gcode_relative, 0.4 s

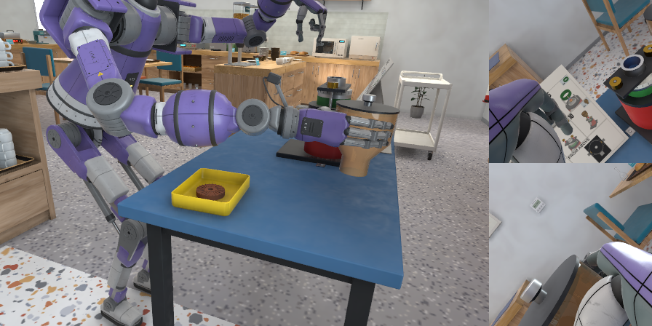R 777 -145 904, 56 83 -7, 83 -56 -1, 96, tips 17 -16 121, 21 111 121, 4 110 123, -13 110 120. L 542 277 1062, 0 0 -100, -99 15 0, 28, tips 15 -17 124, 15 -77 125, 6 -44 74, -10 -40 66. Base. Camera 844 -873 1057, -38 86 -34, 91 42 4

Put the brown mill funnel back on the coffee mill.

T1 G91 G1 X-12.8 Y31.4 Z81.2 A-0.8 B0.4 C4.8 S96.0
T1 M100 (thumb) -1.3 -1.1 0.5
T1 M100 (ring) 0.6 -1.2 0.4
T2 G91 G1 X0.0 Y0.0 Z0.0 A0.0 B0.0 C0.0 S28.2
